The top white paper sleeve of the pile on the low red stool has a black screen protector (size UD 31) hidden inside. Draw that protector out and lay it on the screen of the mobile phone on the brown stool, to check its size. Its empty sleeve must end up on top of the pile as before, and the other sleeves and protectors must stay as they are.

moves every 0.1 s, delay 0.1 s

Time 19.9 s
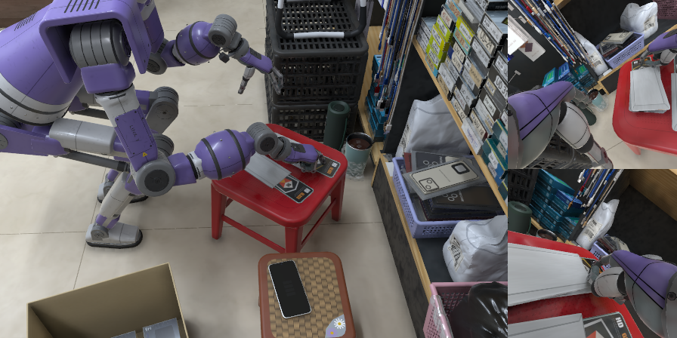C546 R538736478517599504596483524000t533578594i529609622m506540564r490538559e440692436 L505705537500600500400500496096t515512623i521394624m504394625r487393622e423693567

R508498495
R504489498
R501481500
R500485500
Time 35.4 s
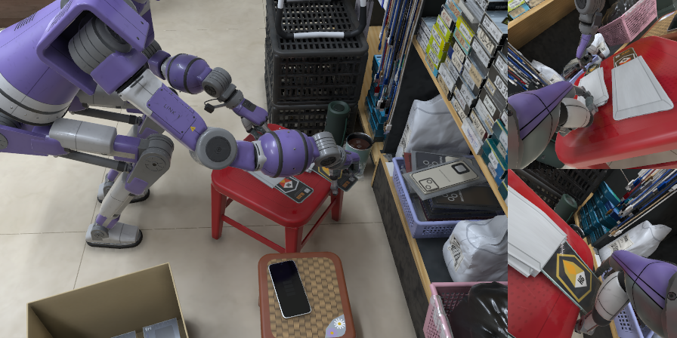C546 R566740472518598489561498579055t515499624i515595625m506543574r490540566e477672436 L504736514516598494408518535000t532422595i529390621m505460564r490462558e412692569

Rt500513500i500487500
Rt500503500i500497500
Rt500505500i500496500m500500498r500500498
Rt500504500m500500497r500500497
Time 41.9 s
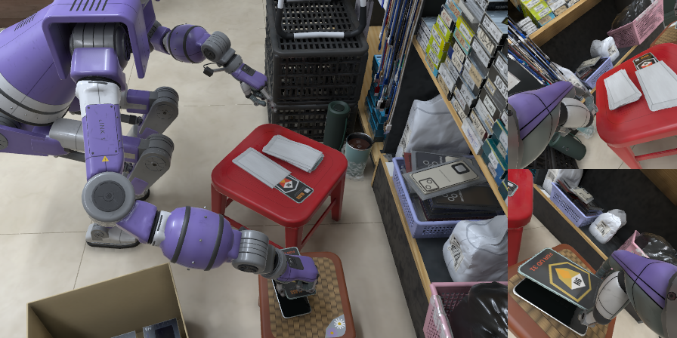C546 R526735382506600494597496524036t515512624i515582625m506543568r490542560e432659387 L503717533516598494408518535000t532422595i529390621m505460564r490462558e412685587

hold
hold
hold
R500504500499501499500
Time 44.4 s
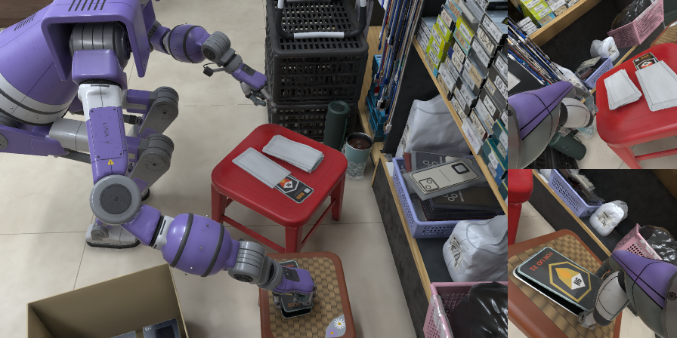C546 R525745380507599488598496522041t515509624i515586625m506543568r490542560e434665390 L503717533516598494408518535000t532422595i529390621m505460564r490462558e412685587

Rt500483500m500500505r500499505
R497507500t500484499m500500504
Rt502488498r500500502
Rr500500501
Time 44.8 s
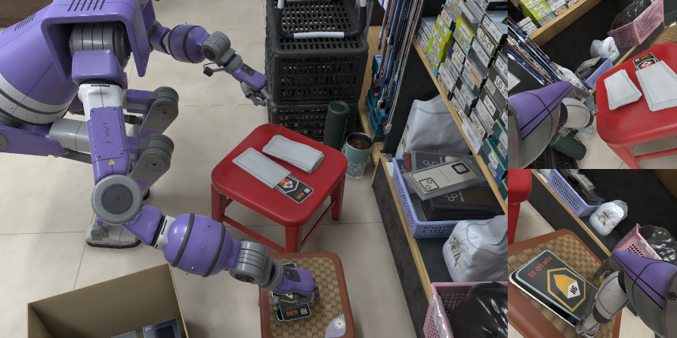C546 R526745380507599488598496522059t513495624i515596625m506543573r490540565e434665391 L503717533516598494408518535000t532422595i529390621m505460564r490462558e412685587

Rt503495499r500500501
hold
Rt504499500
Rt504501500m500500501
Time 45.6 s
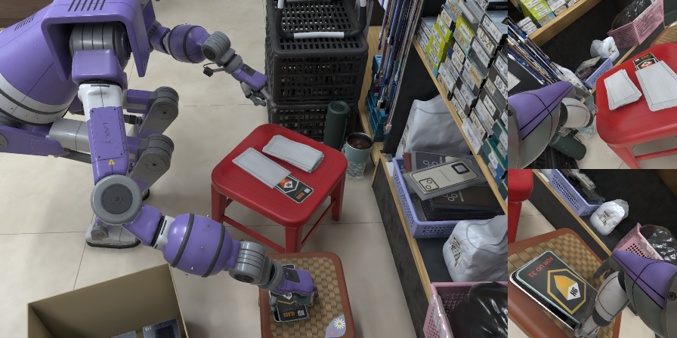C546 R525744380506599488597496522061t515493624i515596625m506543575r490540566e434664390 L503717533516598494408518535000t532422595i529390621m505460564r490462558e412685587

R500489501t504504501
R500490500t500503500
Rt497502500
hold
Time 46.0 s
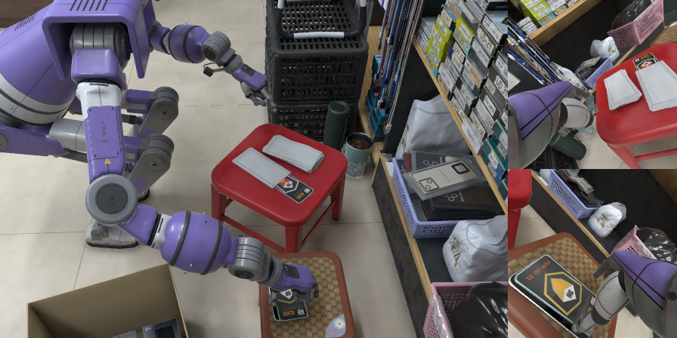C546 R525741380507599488597496522057t518498624i515596625m506543575r490540566e432663389 L503717533516598494408518535000t532422595i529390621m505460564r490462558e412685587

Rt498500500
hold
R496502501499500506500
R492504502499500512500
R494505501499500510500
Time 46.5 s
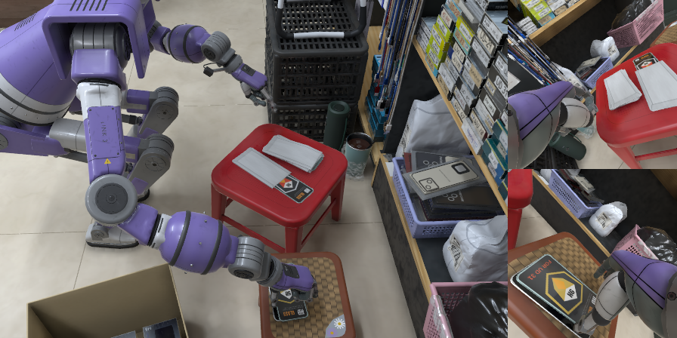C546 R523742381501599487598502522057t515498624i515596625m506543575r490540566e434662389 L503717533516598494408517535000t532422595i529390621m505460564r490462558e412685587

R497506500
R500506500
R500507500
R499505500
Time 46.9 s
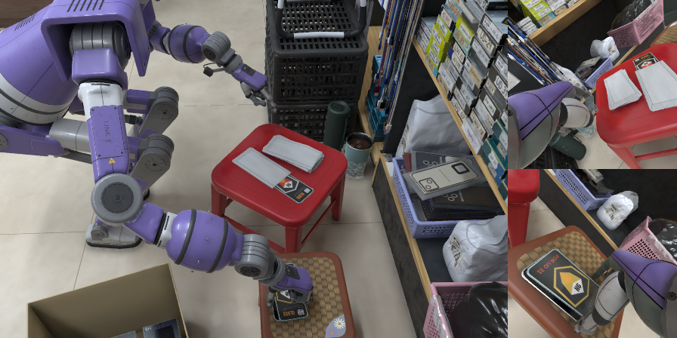C546 R522744381495599487597508522057t515498624i515596625m506543575r490540566e435663389 L503717533516598494408517535000t532422595i529390621m505460564r490462558e412685587

R497502500
R496500500
R496500500
R496500500
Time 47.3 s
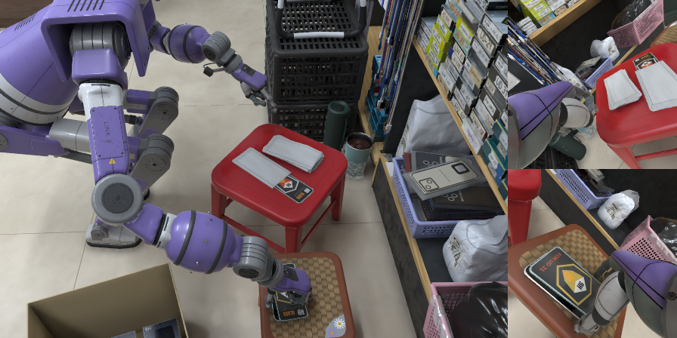C546 R521745381495599487597508522057t515498624i515596625m506543575r490540566e434663389 L503717533516598494408518535000t532422595i529390621m505460564r490462558e412685587

R496500500
R496500500
R497500500
R498500500
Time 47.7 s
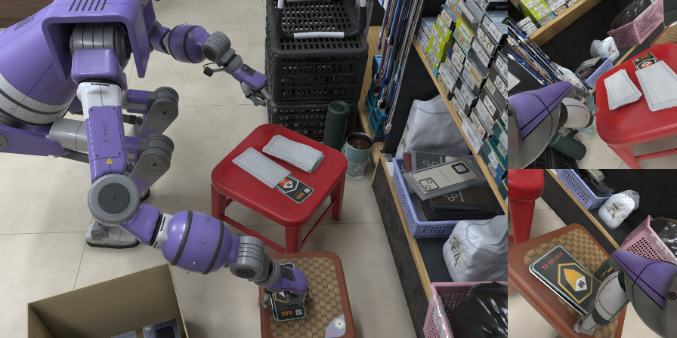C546 R519745381495599487597508522057t515498624i515596625m506543575r490540566e433662389 L503717533516598494408518535000t532422595i529390621m505460564r490462558e412685587

hold
R501499500
R503498500
R504494500
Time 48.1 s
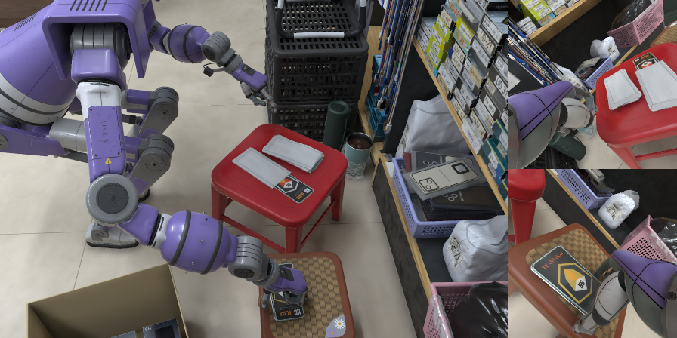C546 R519745381495599487597508522057t515498624i515596625m506543575r490540566e433662389 L503717533516598494408517535000t532422595i529390621m505460564r490462558e412685587

R503489500
R502481498e498486491
R500477497
R500482498
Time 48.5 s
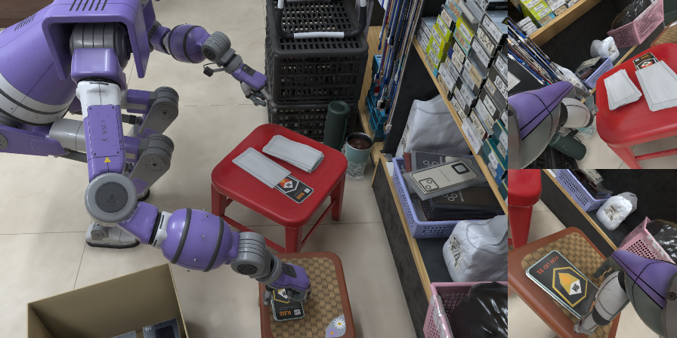C546 R520741380495599487597508522057t515498624i515596625m506543575r490540566e433659387 L503717533516598494408517535000t532422595i529390621m505460564r490462558e412685587

hold
hold
R500500500
R500499500
R495485499
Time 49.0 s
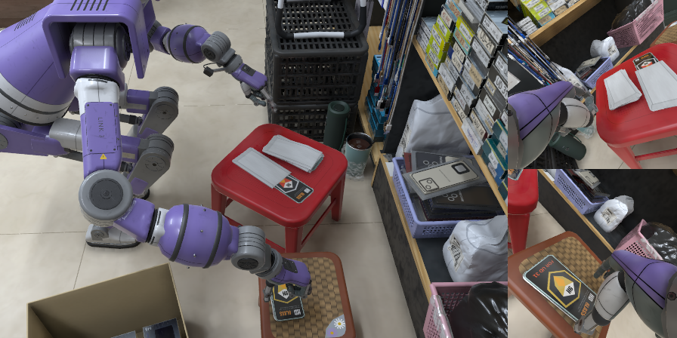C546 R520736380495599487597508522057t515498624i515596625m506543575r490540566e432656385 L503717533516598494408517535000t532422595i529390621m505460564r490462558e412685587

R489469498
R482462498
R477467498500501500500e491438478
R479475498499501500500e514418481
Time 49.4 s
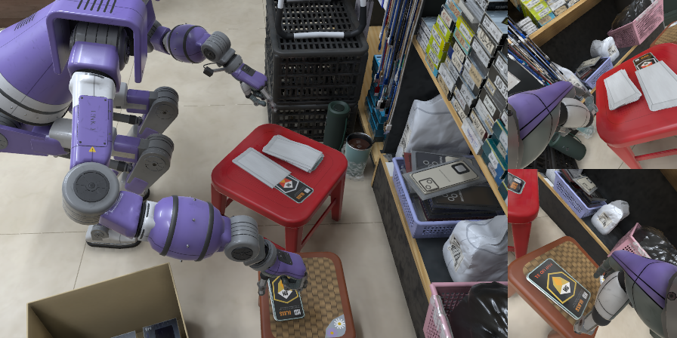C546 R515725379495599486597508522057t515498624i515596625m506543575r490540566e427645379 L503717533516598494408518535000t532422595i529390621m505460564r490462558e412685587

R485483502500499500500e533417493
R485487503e531438502
R483487502502500501500e513460504
R488490500e502478502
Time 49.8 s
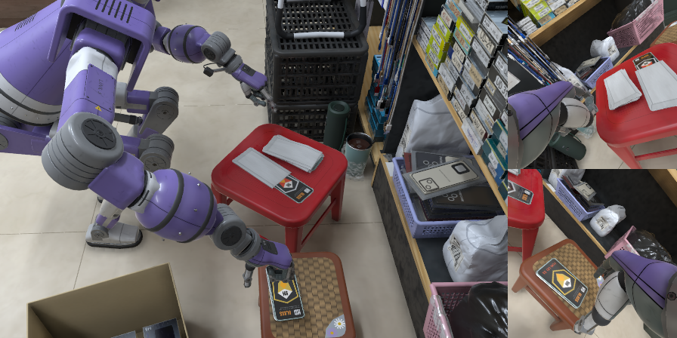C546 R507716379496599485597507522057t515498624i515596625m506543575r490540566e436610375 L503717533516598494408517535000t532422595i529390621m505460564r490462558e412684587

hold
hold
hold
hold
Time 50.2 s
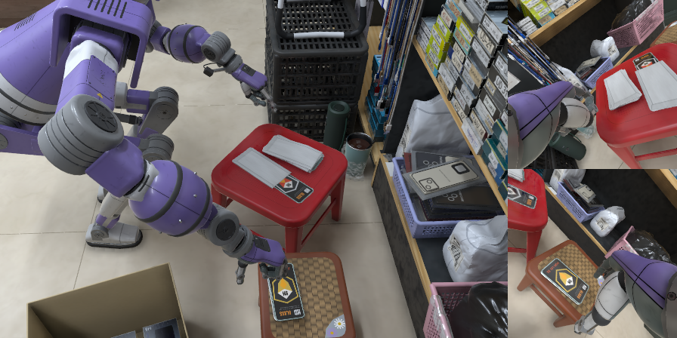C546 R505715379495599487597507522057t515498624i515596625m506543575r490540566e437608375 L503717533516598494408518535000t532422595i529390621m505460564r490462558e412685587

hold
hold
hold
hold
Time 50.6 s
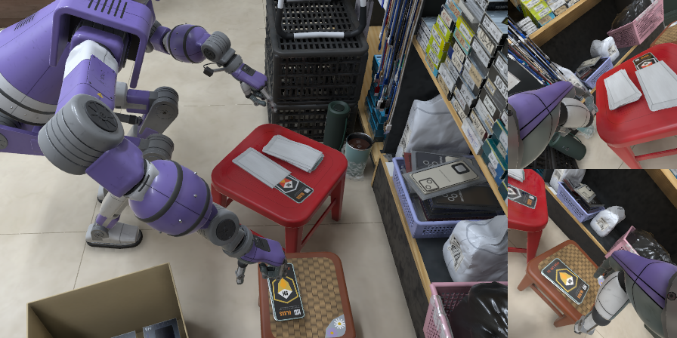C546 R505715379495599487597508522057t515498624i515596625m506543575r490540566e437608375 L503717533516598494408518535000t532422595i529390621m505460564r490462558e412685587

hold
hold
hold
hold
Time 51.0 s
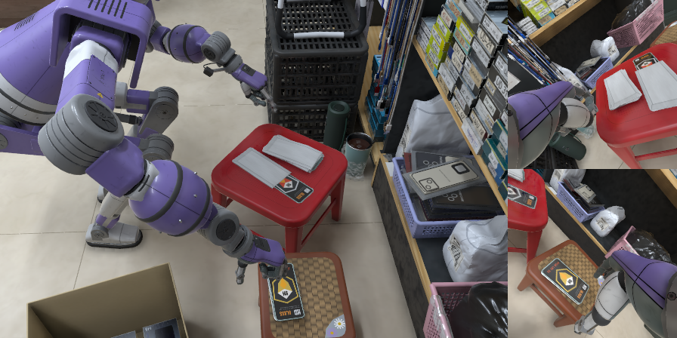C546 R505715379495599487597508522057t515498624i515596625m506543575r490540566e437608375 L503717533516598494408517535000t532422595i529390621m505460564r490462558e412685587

done
